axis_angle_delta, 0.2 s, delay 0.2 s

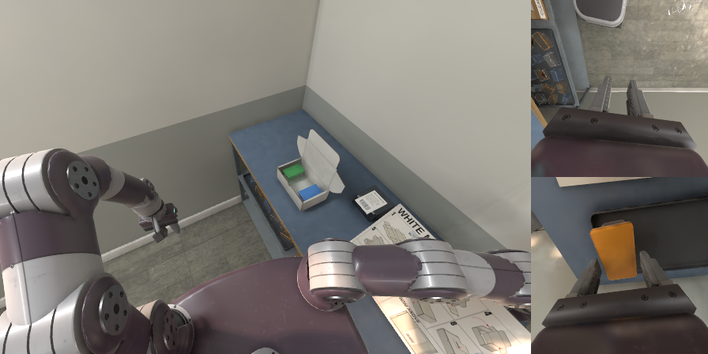R -135 -729 65, 4 -15 -99, 97 24 0, 70. L 365 197 183, -4 0 -100, 1 100 0, 30. Base. Head -18 53. Camera 10 -26 843, 57 -18 -80, -31 -95 0

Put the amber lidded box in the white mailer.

right position: 0.0 0.0 -0.2; rotation: -0.91 0.34 0.22 0.3
left position: 0.0 0.1 0.0; rotation: -0.82 0.57 0.08 0.1
base: 0.0 0.0 0.0
